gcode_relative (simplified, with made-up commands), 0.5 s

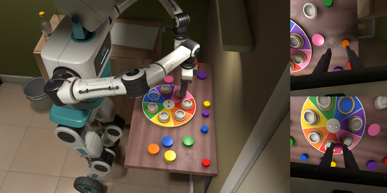R 505 36 90, 0 -1 -100, -12 99 -1, 30. L 446 241 73, 2 0 -100, -12 99 0, 50. Base. Camera 527 -854 1094, -14 62 -77, 97 22 0

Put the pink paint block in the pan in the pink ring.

T1 G91 G1 X-8.7 Y30.0 Z-5.0 A0.0 B0.0 C0.0 S22.5
T2 G91 G1 X-8.8 Y23.5 Z-11.4 A0.0 B0.7 C0.0 S50.2
